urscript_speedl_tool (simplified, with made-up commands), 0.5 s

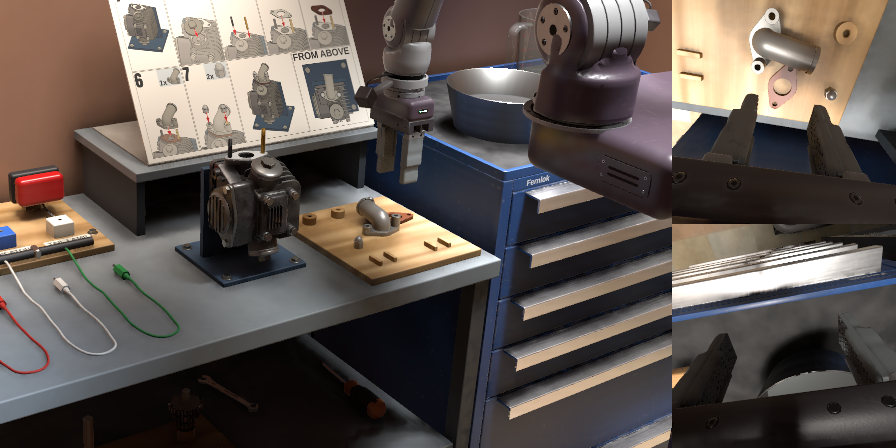R 442 481 1702, 0 100 0, -80 0 -59, 94. L 131 607 1629, 0 100 -2, -59 1 81, 47. Base. Camera 703, 2 40 92, 100 -6 0

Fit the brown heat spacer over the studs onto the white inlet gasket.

right: speedl(in_tool([0.000, 0.000, 0.000, 0.00, 0.00, 0.00]), a=5)
right: rq_move(0)
left: speedl(in_tool([-0.003, 0.000, 0.028, 0.00, 0.00, -0.02]), a=5)
left: rq_move(128)
set_base([0.000, 0.000, 0.000])
